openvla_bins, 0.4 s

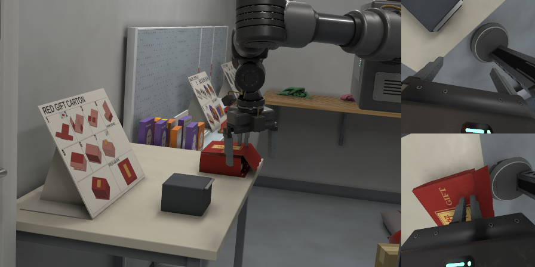R 145 29 2049, -7 98 20, 96 12 -24, 11. L 126 59 1495, 3 96 28, 90 -14 41, 110. Base. Camera 506, 7 -98 -20

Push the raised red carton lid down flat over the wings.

123 129 120 128 124 127 26 130 129 124 128 126 127 254 130 128 126
